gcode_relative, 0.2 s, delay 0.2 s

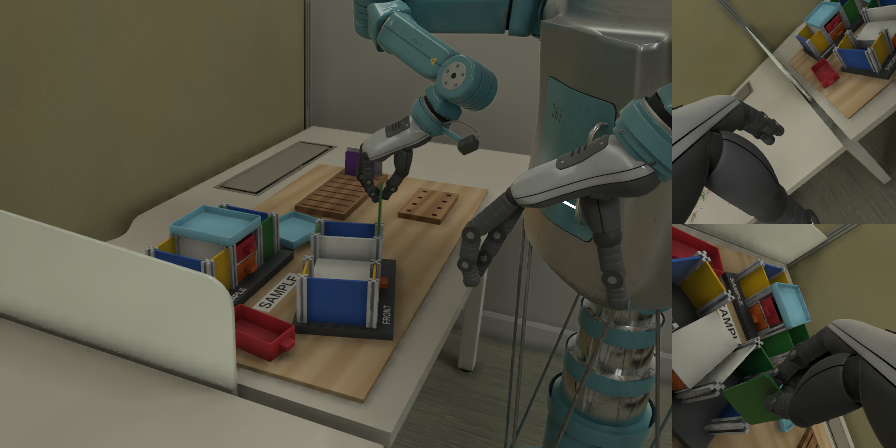R 380 -125 919, 1 -29 -96, 99 -12 5, 0, tips 15 40 124, 24 54 125, 7 53 125. L 329 362 1021, -1 0 -100, -87 50 0, 96, tips 15 12 123, 21 -106 124, 4 -106 125. Base. Camera 561 808 1278, -11 -91 -40, -99 11 2

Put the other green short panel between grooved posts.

T1 G91 G1 X0.3 Y0.2 Z-2.2
